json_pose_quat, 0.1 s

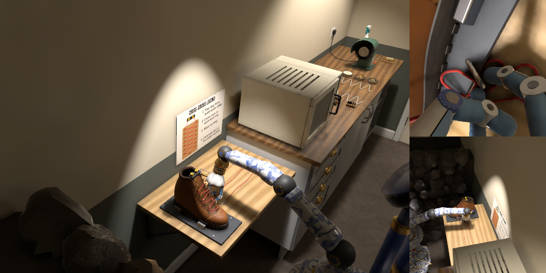R 686 -58 820, 9 39 -92, -20 -89 -40, 26, tips 0 29 103, 15 8 147, -15 9 147. Base. Camera 121 1125 2038, 38 -75 -54, -87 -48 5
{"arm": {"position": [0.686, -0.058, 0.820], "rotation": [0.203, -0.973, 0.109, -0.022], "gripper": 0.026, "thumb": [0.000, 0.029, 0.103], "index": [0.015, 0.008, 0.147], "middle": [-0.015, 0.009, 0.147]}, "base": [0.000, 0.000, 0.000]}

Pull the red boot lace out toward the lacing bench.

{"arm": {"position": [0.686, -0.058, 0.818], "index": [0.015, 0.009, 0.147]}}
